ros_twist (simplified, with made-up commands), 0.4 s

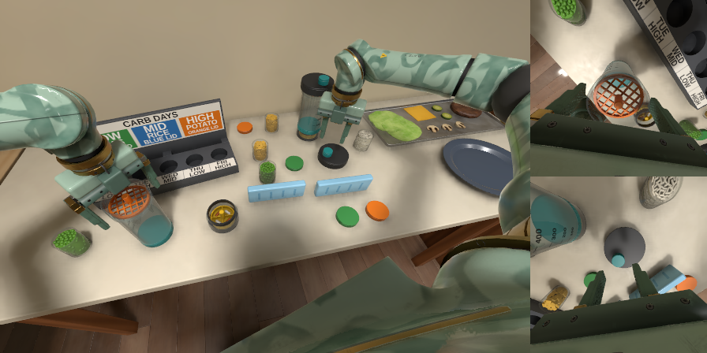R 486 -432 104, 0 -1 -100, -77 -64 1, 48. L 467 111 148, 0 0 -100, 50 -87 0, 110. Base. Head -26 51. Camera 127 -33 530, 56 -28 -78, -44 -90 0

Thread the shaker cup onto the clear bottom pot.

right_twist: {linear: {x: 0.000, y: 0.000, z: 0.000}, angular: {x: 0.00, y: 0.00, z: 0.00}}
right_gripper: {position: 0.048}
left_twist: {linear: {x: 0.002, y: 0.000, z: 0.001}, angular: {x: 0.00, y: 0.00, z: 0.00}}
left_gripper: {position: 0.070}
cmd_vel: {linear: {x: 0.000, y: 0.000}, angular: {z: 0.000}}
head: {pan: 0.00, tilt: 0.00}
